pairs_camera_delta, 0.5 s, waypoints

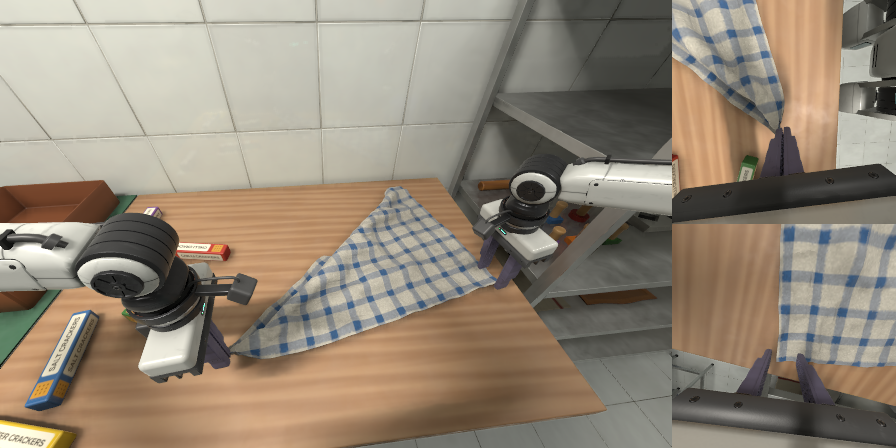R 353 111 563, 17 69 70, -24 -66 71, 45. L -187 218 406, 0 73 68, 20 67 -72, 2. Base. Head -6 43. Camera 498, 0 -73 -68

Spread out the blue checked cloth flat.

R: position x=-1 y=+15 z=+14 rotation rx=+0.5 ry=+0.5 rz=+0.7 grip=-1 | L: position x=+0 y=+0 z=+0 rotation rx=+0.0 ry=-0.1 rz=-0.1 grip=-2 | base forward=+0 left=+0 turn_left=+0.1
